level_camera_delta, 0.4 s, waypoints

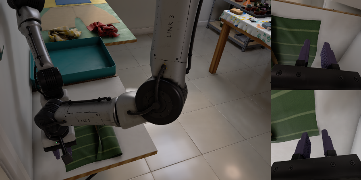R -274 620 582, 0 100 0, -95 0 -33, 28. L -216 621 416, 0 100 0, -94 0 -33, 28. Base. Camera 677, 3 64 77, 100 -4 0

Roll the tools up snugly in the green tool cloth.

R509542503500500501500 L510542504499500501500 B500500500
